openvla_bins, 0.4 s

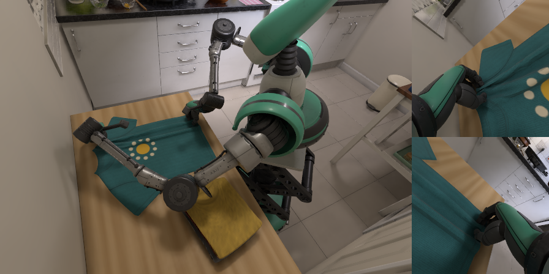R -63 -73 957, -11 65 75, -53 -68 51, 18, tips 16 34 122, 21 66 125, 4 69 124, -13 66 122, -28 69 109. L -400 25 828, -12 64 76, 42 73 -54, 19, tips 16 -33 123, 21 -65 124, 4 -68 125, -13 -66 122, -28 -68 109. Base. Camera 1485, 11 -64 -76

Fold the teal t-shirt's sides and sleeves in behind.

128 128 128 128 128 128 30 127 125 129 128 128 129 128 127 128 128 125 128 128 124 128 128 129 129 128 128 128 19 128 129 129 128 129 128 128 129 128 128 132 128 128 132 128 128 128 128
